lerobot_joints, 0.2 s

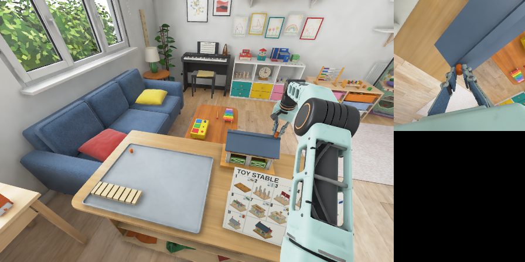R joints 11 57 6 49 -11 63 26, 738 -127 266, 18 -10 -98, 50 86 0, 18. Torso joints 444. Base. Camera 3 154 811, 76 17 -63, 22 -98 0
{"j1.pos": 11.1, "j2.pos": 57.4, "j3.pos": 6.3, "j4.pos": 48.8, "j5.pos": -10.8, "j6.pos": 63.5, "j7.pos": 26.0, "grip.pos": 13, "t1.pos": 443.5, "forward.pos": 0.0, "left.pos": 0.0, "turn_left.pos": 0.0}

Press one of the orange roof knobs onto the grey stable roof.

{"j1.pos": 11.1, "j2.pos": 58.0, "j3.pos": 6.3, "j4.pos": 48.9, "j5.pos": -10.8, "j6.pos": 63.0, "j7.pos": 26.0, "grip.pos": 6, "t1.pos": 443.3, "forward.pos": 0.0, "left.pos": 0.1, "turn_left.pos": 0.0}
